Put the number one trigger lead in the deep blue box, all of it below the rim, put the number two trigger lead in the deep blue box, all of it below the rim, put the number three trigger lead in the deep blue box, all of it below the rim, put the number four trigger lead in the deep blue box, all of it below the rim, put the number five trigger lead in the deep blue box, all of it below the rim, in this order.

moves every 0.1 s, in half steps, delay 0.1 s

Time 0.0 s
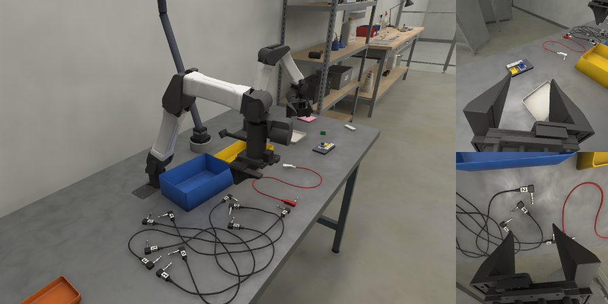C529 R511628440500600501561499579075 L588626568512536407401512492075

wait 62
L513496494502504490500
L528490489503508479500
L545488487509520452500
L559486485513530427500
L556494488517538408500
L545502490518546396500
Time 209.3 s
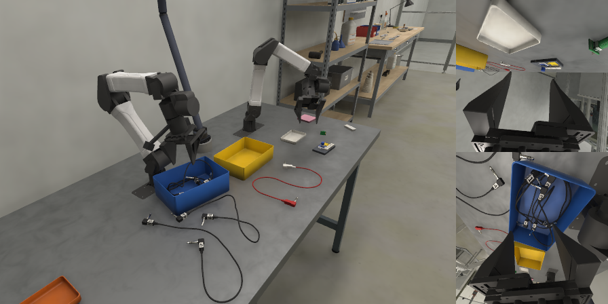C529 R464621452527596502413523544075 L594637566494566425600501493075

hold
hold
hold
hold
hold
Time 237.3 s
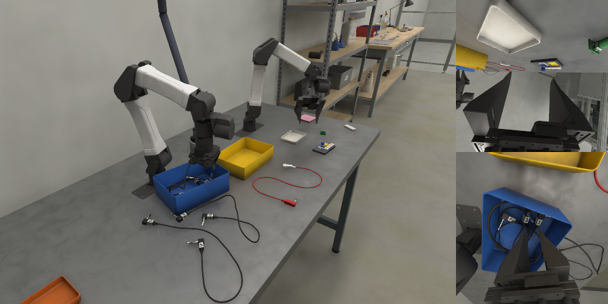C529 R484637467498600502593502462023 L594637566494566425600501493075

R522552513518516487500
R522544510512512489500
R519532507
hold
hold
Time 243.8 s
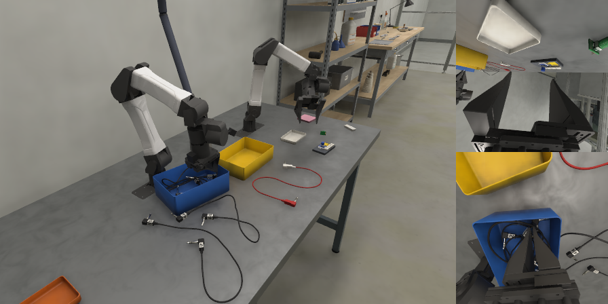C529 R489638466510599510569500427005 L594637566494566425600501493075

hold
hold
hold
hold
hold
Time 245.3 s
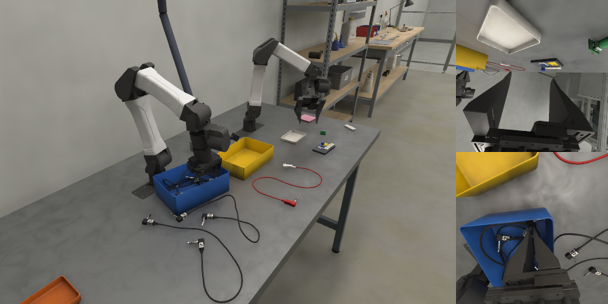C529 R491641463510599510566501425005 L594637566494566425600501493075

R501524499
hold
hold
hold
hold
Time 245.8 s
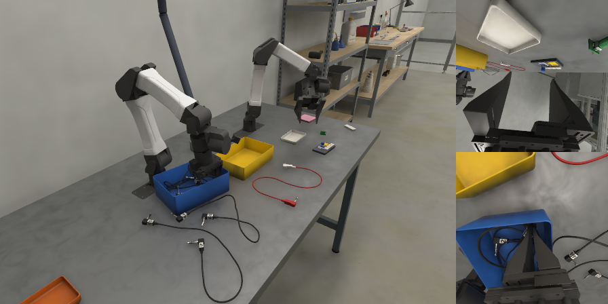C529 R491643463511599510566501425005 L594637566494566425600501493075

hold
hold
hold
hold
R499510501503500500511
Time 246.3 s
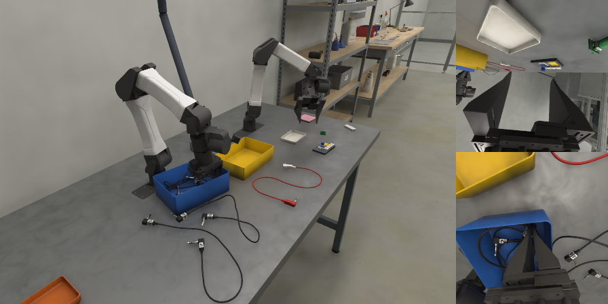C529 R492643463511599510566501425005 L594637566494566425600501493075

hold
hold
R500508503
R500502503501498501504
R497490503501496501500
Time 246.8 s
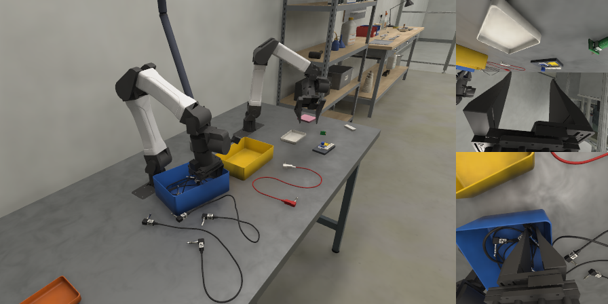C529 R492643462511599510566500425020 L594637566494566425600501493075

R494472502500494503508
R490446504498490504500
R483418499491482505512
R468402497482468510500
R452404497478458517504
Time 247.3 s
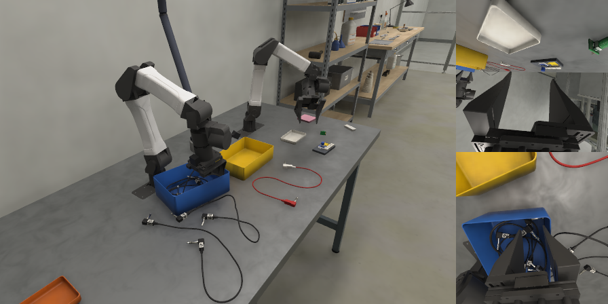C529 R492636462510599509568500427040 L594637566494566425600501493075

R442424501479456521500
R442450503483462523500
R450474504
hold
hold
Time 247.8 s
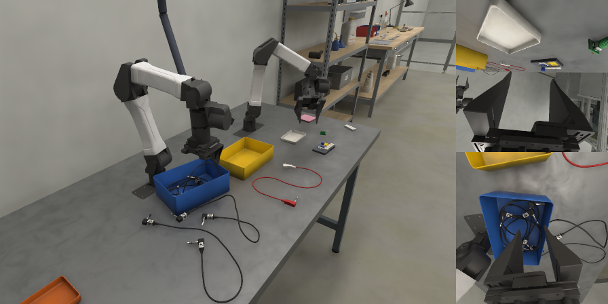C529 R485625462500600500581500442044 L594637566494566425600501493075

hold
hold
hold
hold
hold
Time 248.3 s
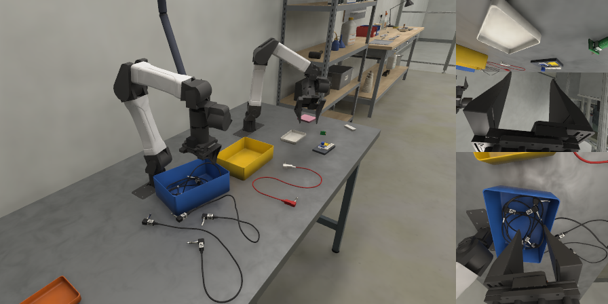C529 R484625462498600500582502443044 L594637566494566425600501493075

hold
hold
hold
hold
hold
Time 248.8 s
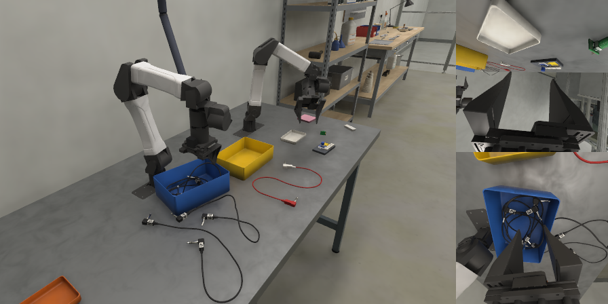C529 R484625462498600500582502443044 L594637566494566425600501493075

hold
hold
hold
hold
hold
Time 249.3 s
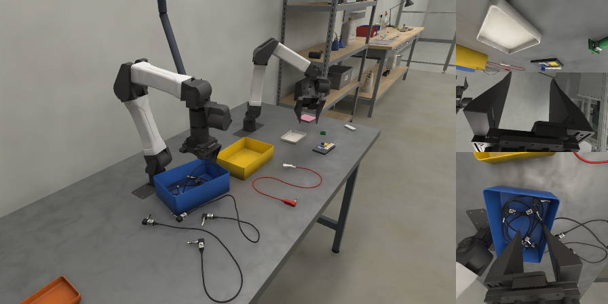C529 R484625462498600500582502443044 L594637566494566425600501493075

hold
hold
hold
hold
hold
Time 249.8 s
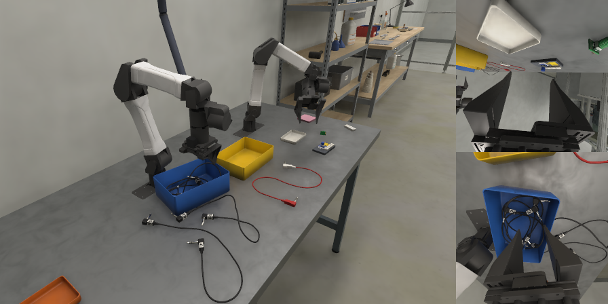C529 R484625462498600500582502443044 L594637566494566425600501493075

hold
hold
hold
hold
hold
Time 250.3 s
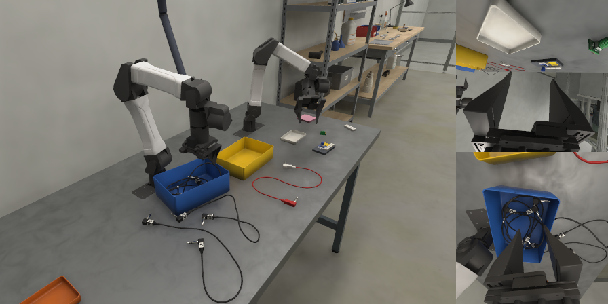C529 R484625462498600500582502443044 L594637566494566425600501493075

hold
hold
hold
hold
hold
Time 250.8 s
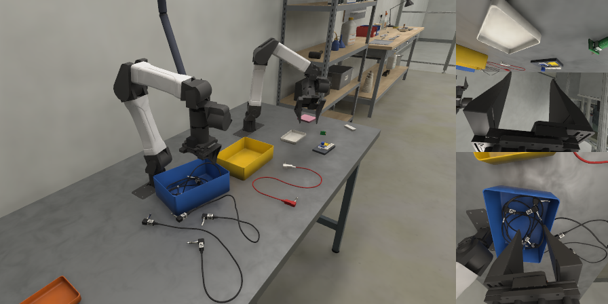C529 R484625462498600500582502443044 L594637566494566425600501493075

hold
hold
hold
hold
hold
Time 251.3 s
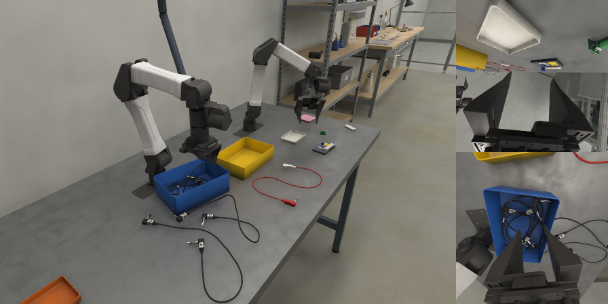C529 R484625462498600500582502443044 L594637566494566425600501493075

hold
hold
hold
hold
hold
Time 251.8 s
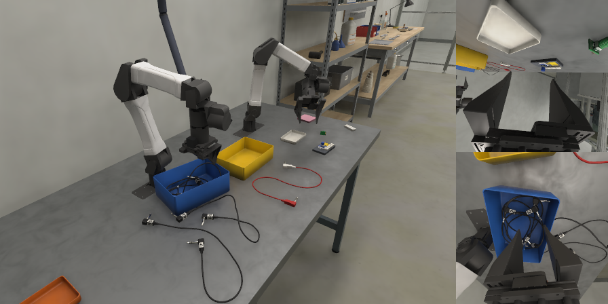C529 R484625462498600500582502443044 L594637566494566425600501493075

hold
hold
hold
hold
hold
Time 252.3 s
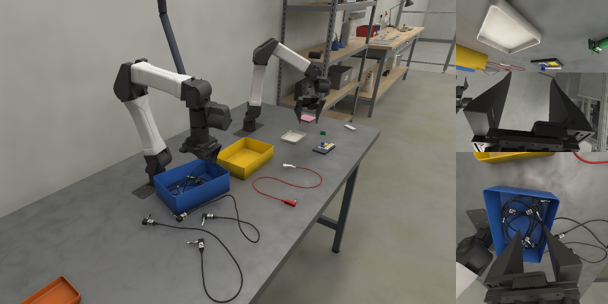C529 R484625462498600500582502443044 L594637566494566425600501493075

hold
hold
hold
hold
hold
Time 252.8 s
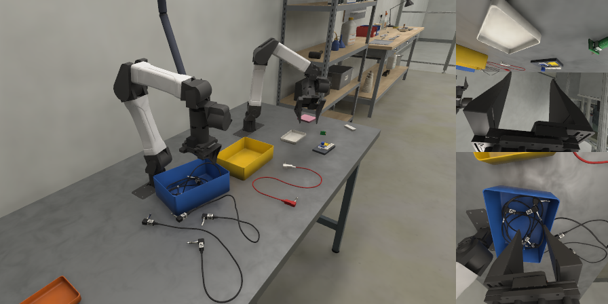C529 R484625462498600500582502443044 L594637566494566425600501493075

hold
hold
hold
hold
hold
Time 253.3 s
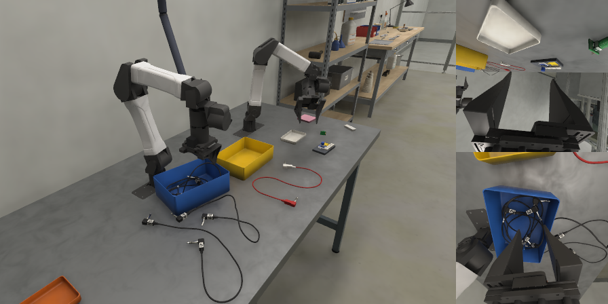C529 R484625462498600500582502443044 L594637566494566425600501493075

hold
hold
hold
hold
hold
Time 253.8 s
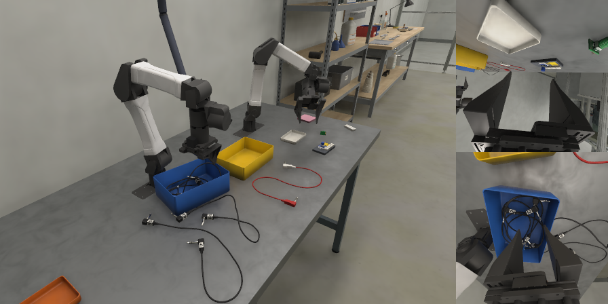C529 R484625462498600500582502443044 L594637566494566425600501493075

hold
hold
hold
hold
hold
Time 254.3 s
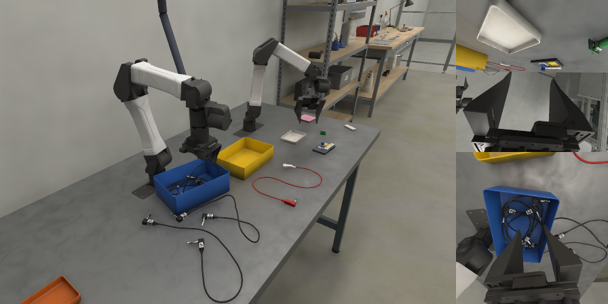C529 R484625462498600500582502443044 L594637566494566425600501493075

hold
hold
hold
hold
hold
